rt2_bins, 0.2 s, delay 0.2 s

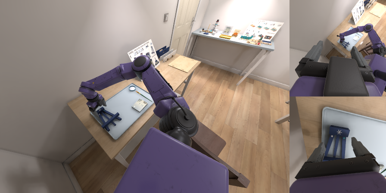R 561 -246 65, -1 0 -100, 20 -98 0, 84. L 400 41 789, 44 -61 -65, -89 -39 -23, 94. Base. Head -60 48. Camera 90 -68 650, 33 -57 -75, -86 -50 0

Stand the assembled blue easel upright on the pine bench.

0 129 127 127 130 127 126 26 128 128 128 128 128 128 0 128 128 128 128 128
